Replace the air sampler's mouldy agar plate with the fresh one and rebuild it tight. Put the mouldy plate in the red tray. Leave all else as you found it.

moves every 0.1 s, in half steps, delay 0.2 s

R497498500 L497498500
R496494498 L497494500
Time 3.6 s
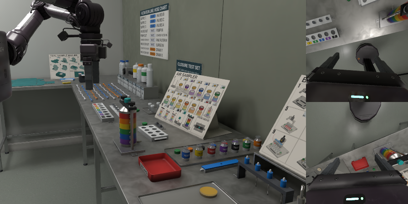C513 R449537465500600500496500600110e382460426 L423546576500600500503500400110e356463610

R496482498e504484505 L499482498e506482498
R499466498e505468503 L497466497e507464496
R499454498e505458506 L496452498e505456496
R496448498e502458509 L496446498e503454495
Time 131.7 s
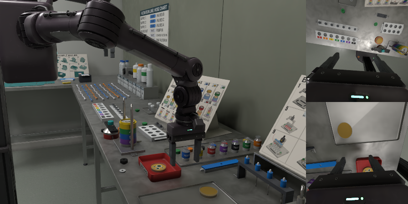C513 R524595447500600500406500465072e465492415 L438524615500600500543500410110e363441620

R541516456
R526510471
R510504487
hold
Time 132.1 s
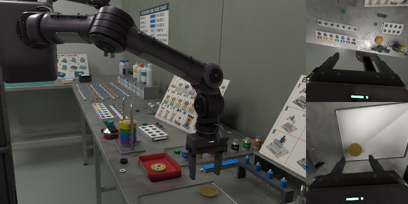C513 R536599434500600501406500465072e471494422 L438524615500600500543500410110e363441620

hold
hold
R497512500
R497528500
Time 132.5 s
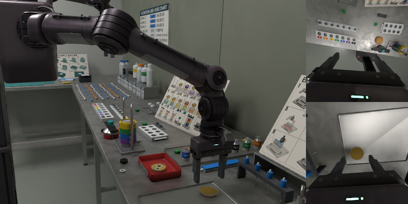C513 R538600432500600500406500465072e471495423 L438524615500600500543500410110e363441620

R497532500
R498530501
R496524501
R496518501
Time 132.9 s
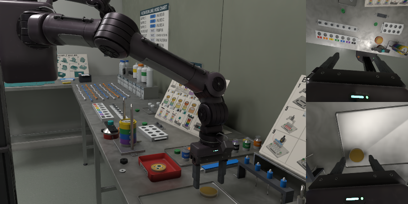C513 R538605432500600500406500465072e472498425 L438524615500600500543500410110e363441620

R497508500
hold
hold
R496498501500500500497
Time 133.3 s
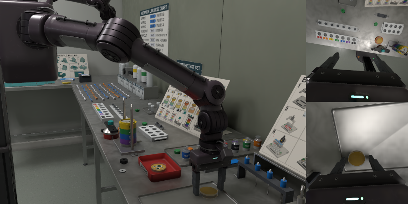C513 R538610432500600500406500465072e473500427 L438524615500600500543500410110e363441620

hold
hold
R496496501500500500497
R496496501500500500497
R497498500500500500497
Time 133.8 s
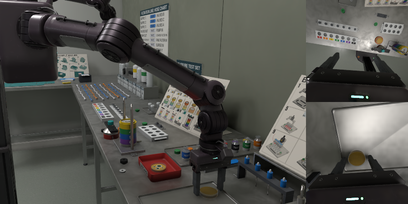C513 R538610432500600500406500465069e473500427 L438524615500600500543500410110e363441620

R497498500500500500497
R497498503500500500497
R497496503500500500497
R496496501500500500497
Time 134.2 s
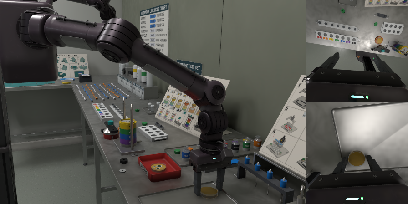C513 R538610432500600500406500465063e473500427 L438524615500600500543500410110e363441620

R497498500499500498497
R497498500499500498497
R496496501500500500497
R497496503500500500497
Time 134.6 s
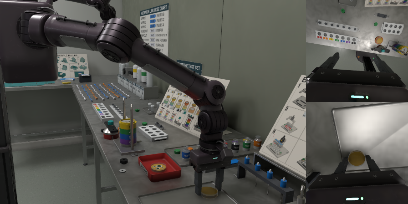C513 R538610432500600500406500465057e473500427 L438524615500600500543500410110e363441620

R498498501500500500497
hold
hold
hold
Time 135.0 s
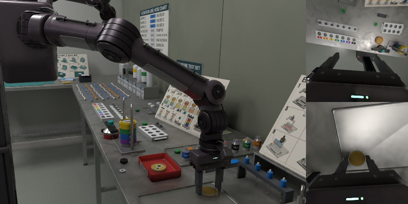C513 R538610432500600500406500465054e473500427 L438524615500600500543500410110e363441620

R496478501
R492456506
R479442525
R463438546
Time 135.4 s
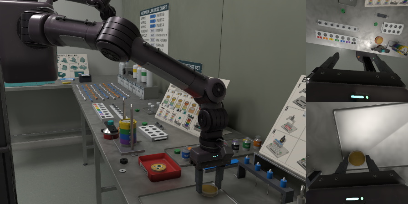C513 R538607432500600500406500465054e473500427 L438524615500600500543500410110e363441620

R453440559
R446448567
R443452573
R444454574e491482489
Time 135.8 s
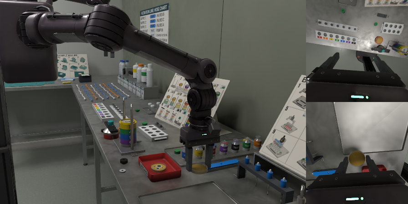C513 R530594443500600500406500465054e468493418 L438524615500600500543500410110e363441620

R444454574e497482497
R443454573
R443454573
R445454571
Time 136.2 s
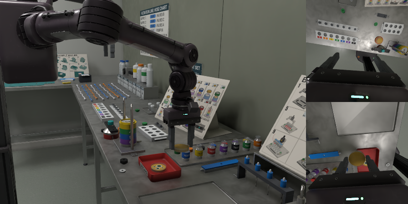C513 R518584459500600500406500465054e465490415 L438524615500600500543500410110e363441620

R444454574e514478517
R444454574e517464524
R443454573e521458535
R443454573e520456538
